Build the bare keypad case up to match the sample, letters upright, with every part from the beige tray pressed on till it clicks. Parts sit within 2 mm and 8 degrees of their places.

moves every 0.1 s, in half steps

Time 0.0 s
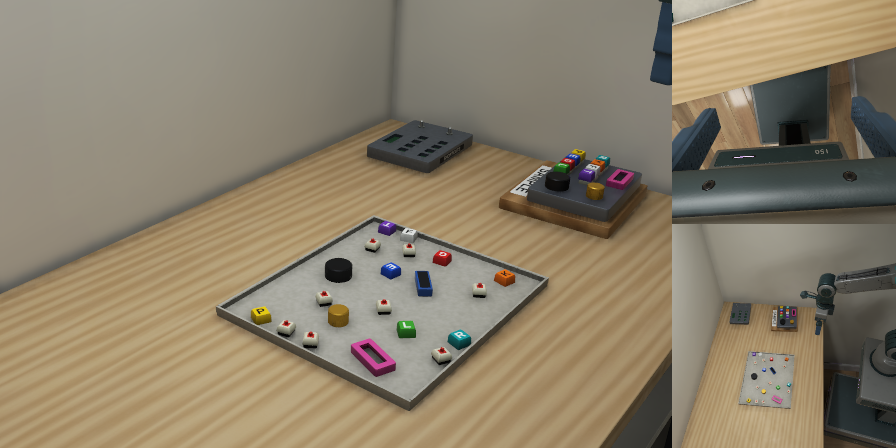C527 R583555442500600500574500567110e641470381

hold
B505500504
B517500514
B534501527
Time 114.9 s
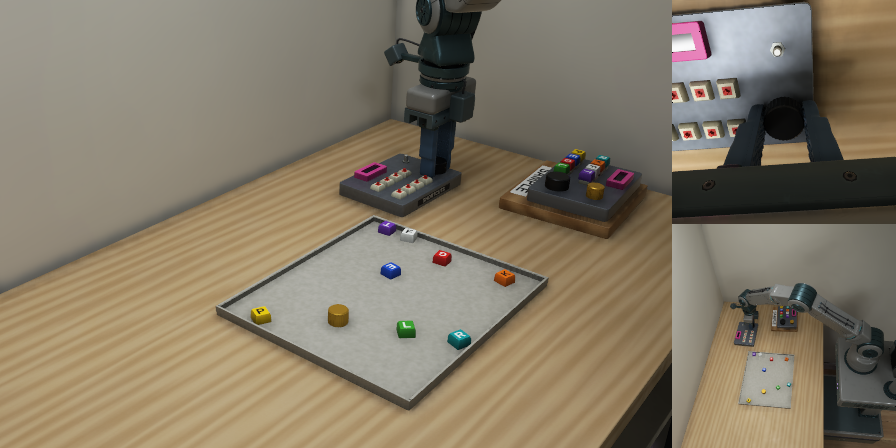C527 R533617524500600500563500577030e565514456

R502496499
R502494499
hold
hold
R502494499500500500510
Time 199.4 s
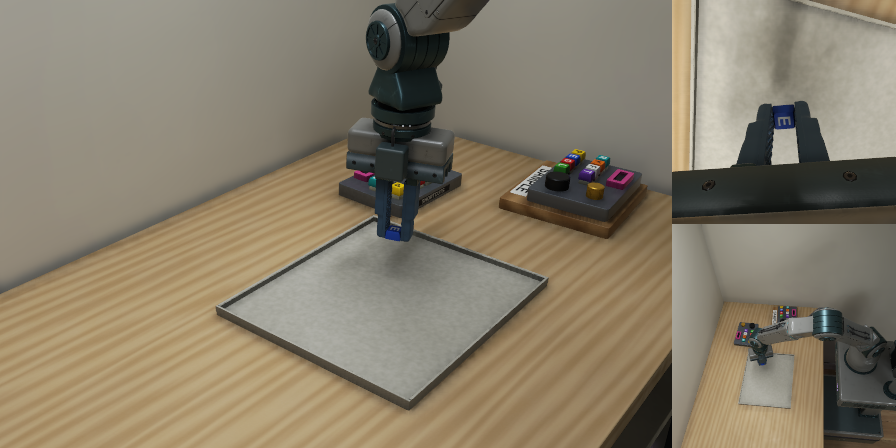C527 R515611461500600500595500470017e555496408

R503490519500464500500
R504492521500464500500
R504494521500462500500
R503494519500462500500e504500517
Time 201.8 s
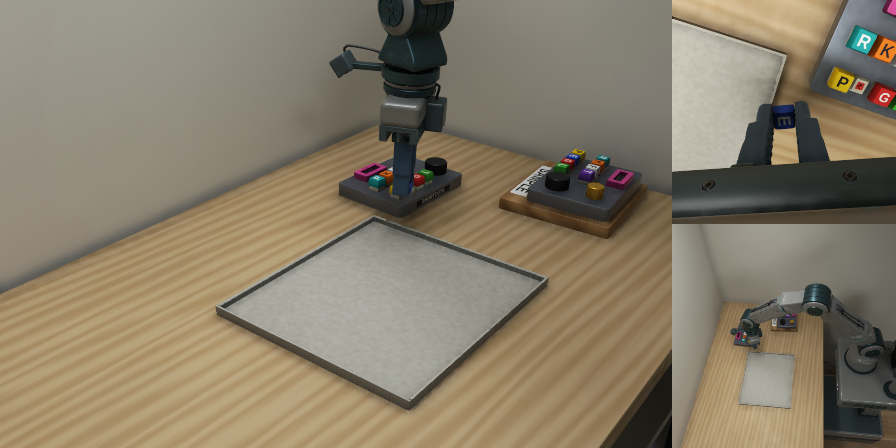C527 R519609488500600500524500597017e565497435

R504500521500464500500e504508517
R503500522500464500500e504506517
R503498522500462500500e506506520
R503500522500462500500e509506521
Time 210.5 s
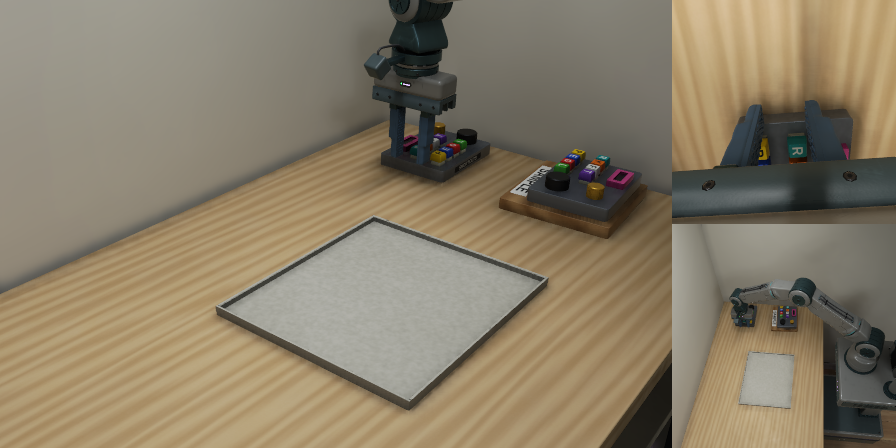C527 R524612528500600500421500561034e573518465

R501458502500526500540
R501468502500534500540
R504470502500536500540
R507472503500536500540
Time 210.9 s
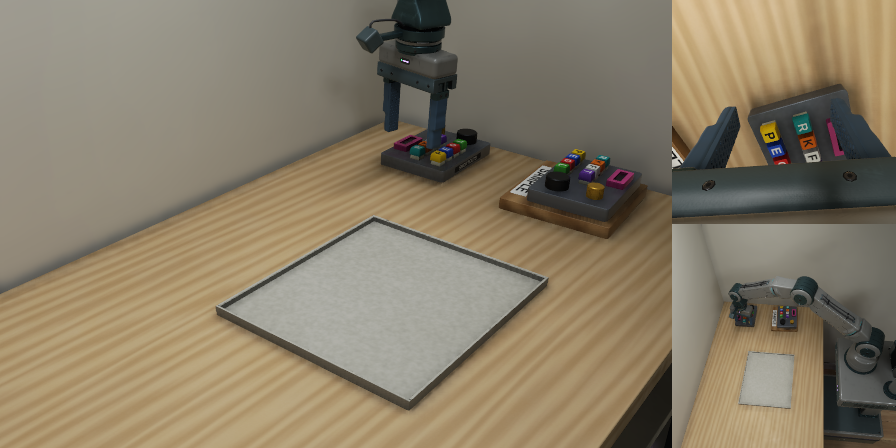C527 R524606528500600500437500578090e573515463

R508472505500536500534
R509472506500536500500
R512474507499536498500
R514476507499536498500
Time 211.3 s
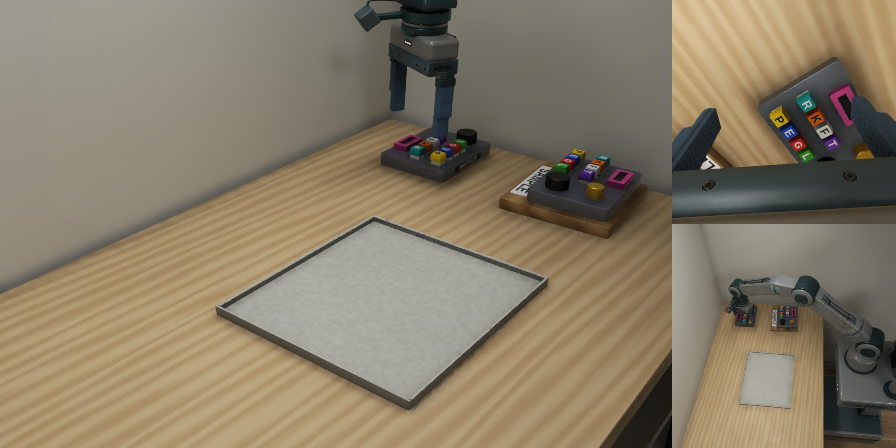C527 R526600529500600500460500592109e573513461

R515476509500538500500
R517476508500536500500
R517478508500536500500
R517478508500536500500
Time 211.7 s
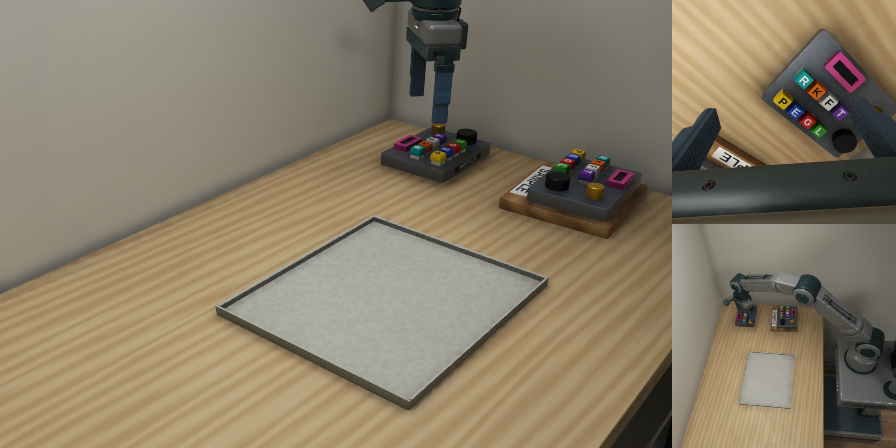C527 R530595531500600500486500599109e574511460

R518480510500536500500
R521482510500536500500
R522484512500536500500
R523484514500536500500
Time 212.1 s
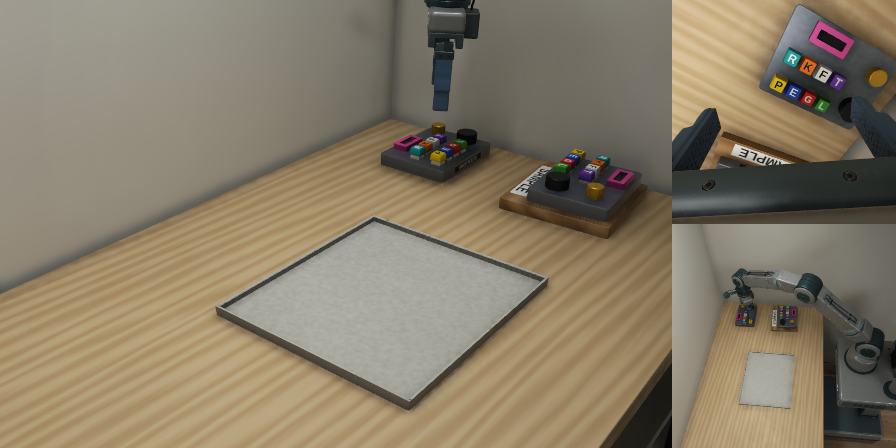C527 R534591533500600500512500599109e575509459

R522486512500536500500
R525488512499536498500
R525490512499536498500
R526494514500536500500
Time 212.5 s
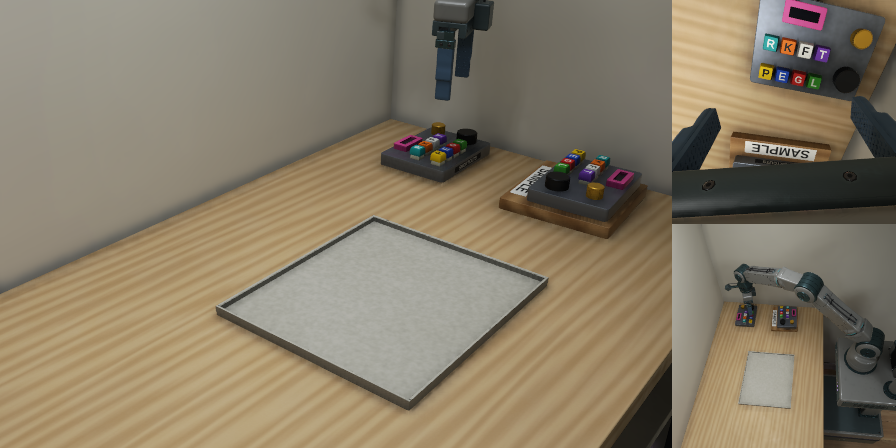C527 R539589536500600500538500593109e576509460

R525496512500536500500
R525496512500534500500
R523496514500532500500
R515498509500520500500
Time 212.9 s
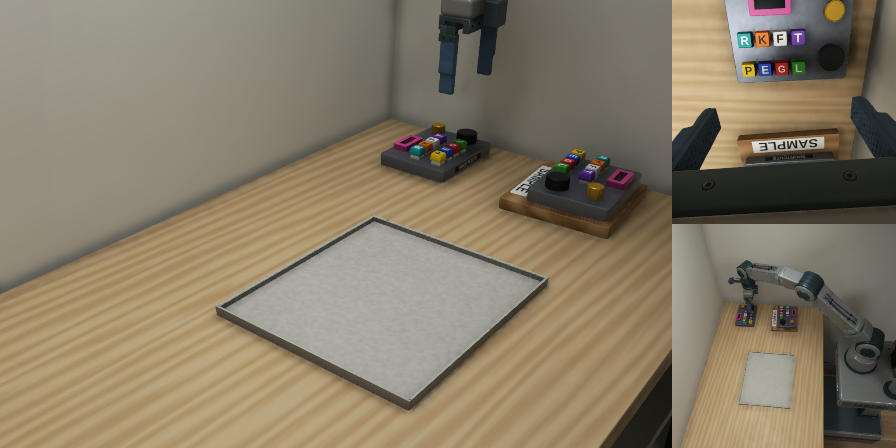C527 R544588539500600500559500581109e577509461

R507500503
hold
hold
hold
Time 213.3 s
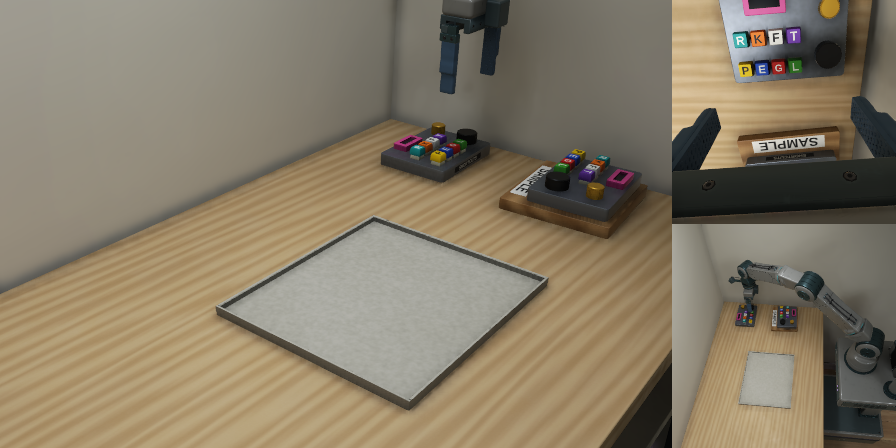C527 R544588539500600500560500580109e577509461

hold
hold
hold
hold
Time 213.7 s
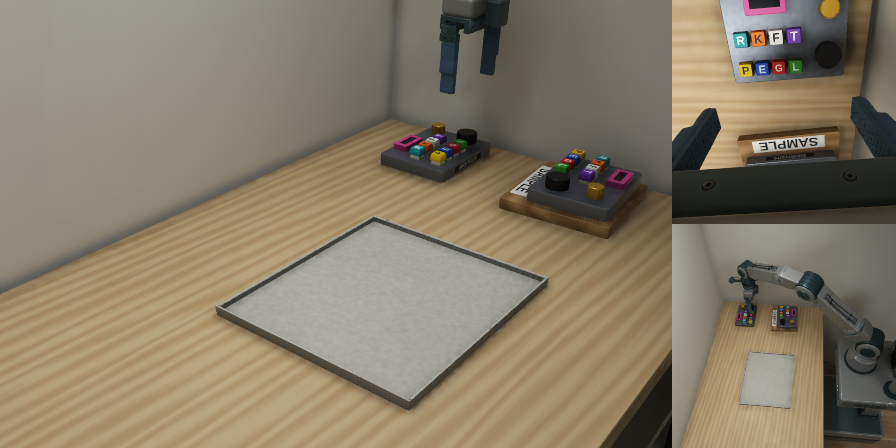C527 R544588539500600500559500580109e577509461

done
